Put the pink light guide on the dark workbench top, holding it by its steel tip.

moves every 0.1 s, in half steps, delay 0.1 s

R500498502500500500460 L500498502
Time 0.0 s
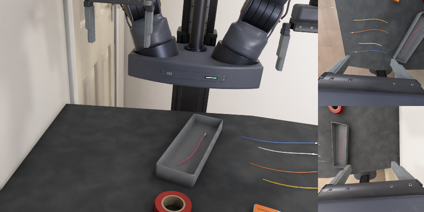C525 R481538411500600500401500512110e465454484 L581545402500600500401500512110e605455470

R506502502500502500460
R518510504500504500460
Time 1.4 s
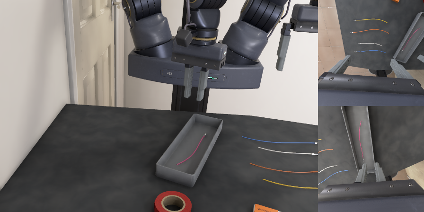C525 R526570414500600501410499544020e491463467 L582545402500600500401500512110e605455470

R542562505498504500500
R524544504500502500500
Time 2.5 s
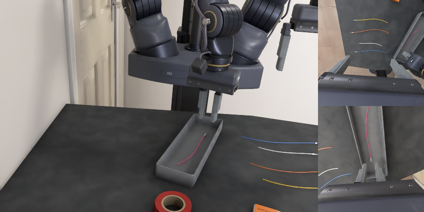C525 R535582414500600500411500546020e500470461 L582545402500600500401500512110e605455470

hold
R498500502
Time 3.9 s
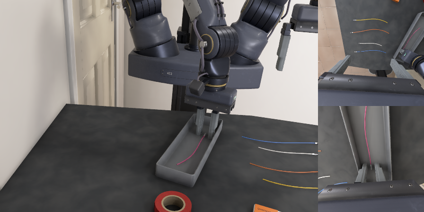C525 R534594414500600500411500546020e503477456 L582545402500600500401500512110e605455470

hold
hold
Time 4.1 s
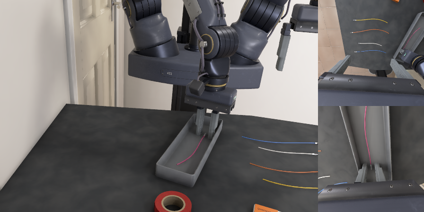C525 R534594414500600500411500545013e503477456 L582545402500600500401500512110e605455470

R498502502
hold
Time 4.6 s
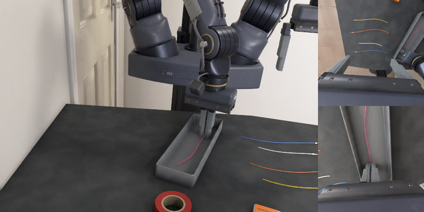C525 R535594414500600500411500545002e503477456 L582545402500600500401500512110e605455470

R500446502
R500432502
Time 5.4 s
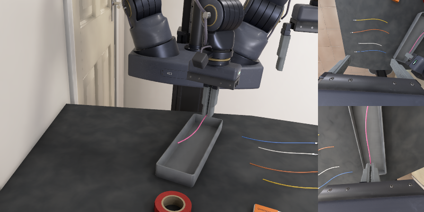C525 R534579414500600500411500545002e500469462 L582545402500600500401500512110e605455470

R488494504
R472490510
R446484517
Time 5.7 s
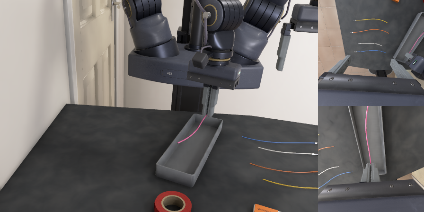C525 R534579414500600500411500545002e499468462 L582545402500600500401500512110e605455470

R424484525
R406488529
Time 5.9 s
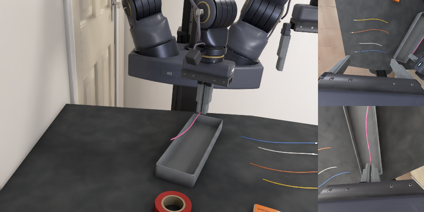C525 R529577416500600500411500546002e496466464 L582545402500600500401500512110e605455470

R398496530
R402510531
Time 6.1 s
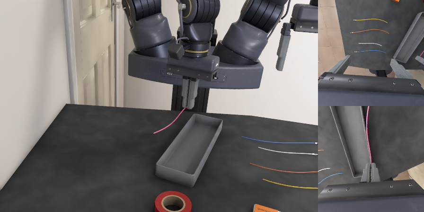C525 R520576418500600500411500545002e490463467 L582545402500600500401500512110e605455470

R414526527e448498503
R444548517
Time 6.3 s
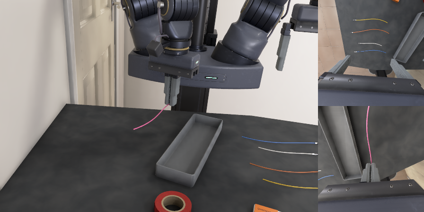C525 R509577421500600500411500546002e484461469 L582545402500600500401500512110e605455470

R472562510
R490564506
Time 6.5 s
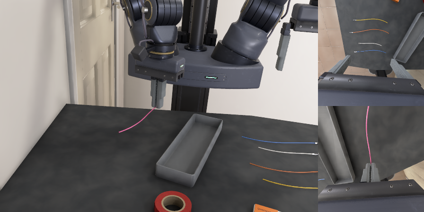C525 R503581423500600500411500546002e480462468 L581545402500600500401500512110e605455470

R498554504
R500540502
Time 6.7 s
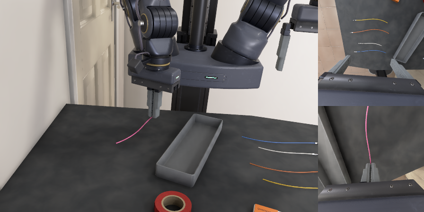C525 R502588424500600501411500545002e481465464 L582545402500600500401500512110e605455470

R500524502
R500510500
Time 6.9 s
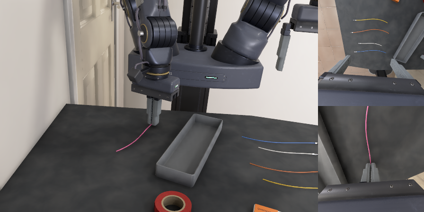C525 R502593424500600501411500545002e482468461 L582545402500600500401500512110e605455470

hold
R500500502
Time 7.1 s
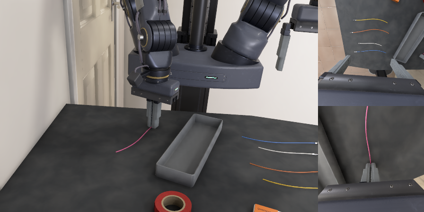C525 R502594424500600500411500545002e483469460 L582545402500600500401500512110e605455470

hold
R500500502500500500533
hold
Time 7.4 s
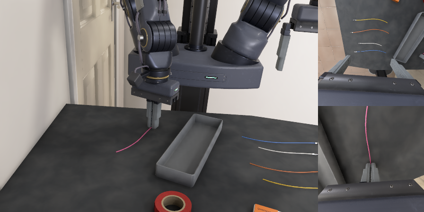C525 R502595424500600500411500546002e483469460 L582545402500600500401500512110e605455470

hold
R500498502
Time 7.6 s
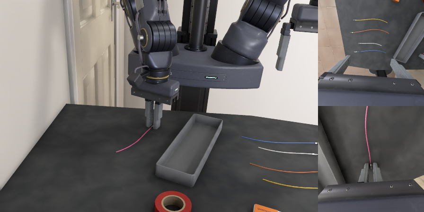C525 R502595424500600500411500546018e483469460 L582545402500600500401500512110e605455470

hold
hold
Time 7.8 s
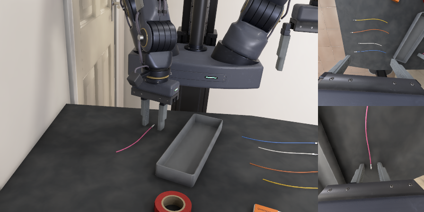C525 R502595424500600500411500546035e483469460 L582545402500600500401500512110e605455470

hold
R500490502
R500476502
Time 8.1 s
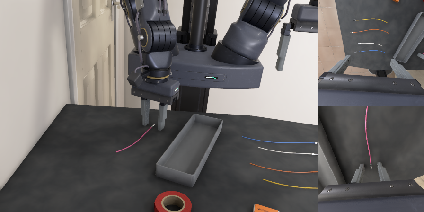C525 R502594424500600500411500546035e483469460 L582545402500600500401500512110e605455470

R500454502
R498434502
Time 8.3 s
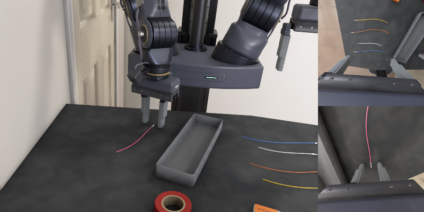C525 R502591424500600500411500546035e482468461 L582545402500600500401500512110e605455470

R498418502
R498410502
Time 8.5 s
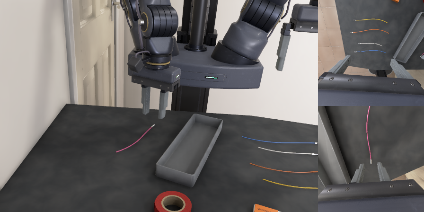C525 R502584424500600500411500546035e481464465 L582545402500600500401500512110e605455470

R500412500
R500426502
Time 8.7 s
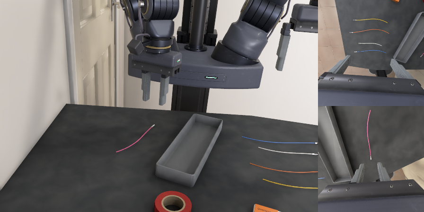C525 R502575424500600500411500546035e479460471 L582545402500600500401500512110e605455470

R500446502
R500466502
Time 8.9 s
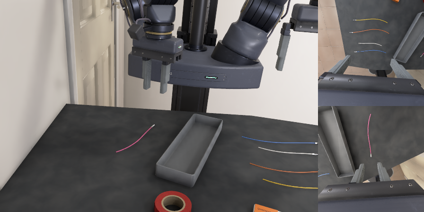C525 R502567424500600500411500546035e477457476 L582545402500600500401500512110e605455470

hold
R500494500
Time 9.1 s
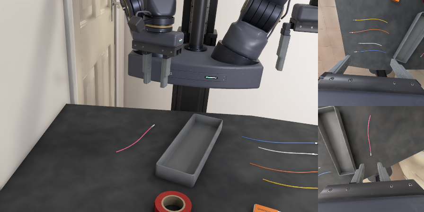C525 R502565424500600500411500546035e476455478 L582545402500600500401500512110e605455470

hold
hold
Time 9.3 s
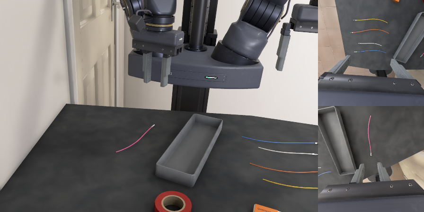C525 R502564424500600500411500546035e476455478 L582545402500600500401500512110e605455470

hold
hold
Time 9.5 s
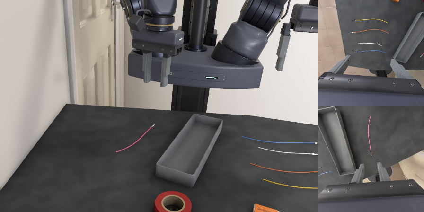C525 R502564424500600500411500546035e476455478 L582545402500600500401500512110e605455470

hold
hold
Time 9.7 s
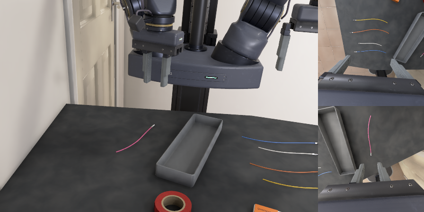C525 R502565424500600500411500546035e476455478 L582545402500600500401500512110e605455470

hold
hold
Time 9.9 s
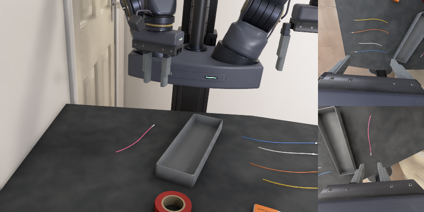C525 R502565424500600500411500546035e476455478 L582545402500600500401500512110e605455470

done
